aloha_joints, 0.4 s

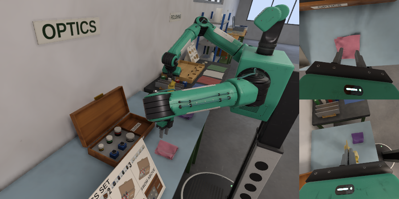R joints 116 3 -118 97 -71 100 -10, 512 -54 374, 1 -61 -79, -100 -3 1, 2. L joints 84 45 -121 118 -112 62 -115, 442 207 109, 0 -1 -100, -26 -97 1, 39. Torso joints 777. Base. Camera 155 1039 829, 38 -79 -48, -88 -46 6
[1.475, 0.790, -2.106, 2.067, -1.953, 1.082, -2.009, 0.35, 2.017, 0.057, -2.063, 1.690, -1.240, 1.751, -0.172, 0.02, 0.777, 0.000, 0.000, 0.000]

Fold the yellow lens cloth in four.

[1.475, 0.790, -2.106, 2.067, -1.953, 1.082, -2.009, 0.35, 2.000, 0.110, -2.032, 1.729, -1.326, 1.695, -0.384, 0.01, 0.777, 0.000, 0.000, 0.000]
